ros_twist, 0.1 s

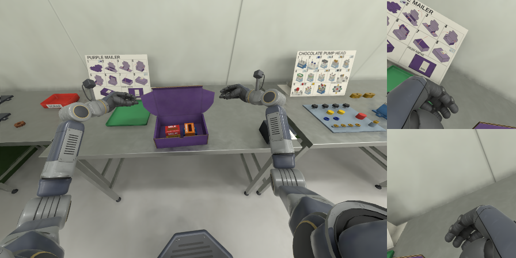R 688 -215 991, 34 84 -42, 93 -37 1, 26, tips 15 26 124, 21 68 125, 4 68 125, -13 69 122, -28 71 109. L 685 223 985, 38 -82 -42, -91 -41 -1, 27, tips 15 -26 124, 21 -67 125, 4 -68 125, -12 -68 122, -27 -70 109. Base. Head -6 45. Camera 115 -8 1328, 71 -7 -70, -10 -99 0

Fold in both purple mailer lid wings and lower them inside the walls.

right_twist: {linear: {x: -0.007, y: 0.072, z: 0.000}, angular: {x: 0.00, y: 0.00, z: 0.00}}
right_gripper: {position: 0.026}
right_thumb: {thumb_x: 0.000, thumb_y: 0.000, thumb_z: 0.000}
right_index: {index_x: 0.000, index_y: 0.000, index_z: 0.000}
right_middle: {middle_x: 0.000, middle_y: 0.000, middle_z: 0.000}
right_ring: {ring_x: 0.000, ring_y: -0.015, ring_z: 0.000}
right_little: {little_x: 0.000, little_y: -0.014, little_z: 0.000}
left_twist: {linear: {x: -0.009, y: -0.061, z: 0.017}, angular: {x: 0.00, y: 0.01, z: -0.09}}
left_gripper: {position: 0.027}
left_thumb: {thumb_x: 0.001, thumb_y: -0.010, thumb_z: 0.000}
left_index: {index_x: 0.000, index_y: 0.000, index_z: 0.000}
left_middle: {middle_x: 0.000, middle_y: 0.000, middle_z: 0.000}
left_ring: {ring_x: 0.000, ring_y: 0.015, ring_z: 0.000}
left_little: {little_x: 0.000, little_y: 0.014, little_z: 0.000}
cmd_vel: {linear: {x: 0.000, y: 0.000}, angular: {z: 0.00}}
head: {pan: 0.00, tilt: 0.00}
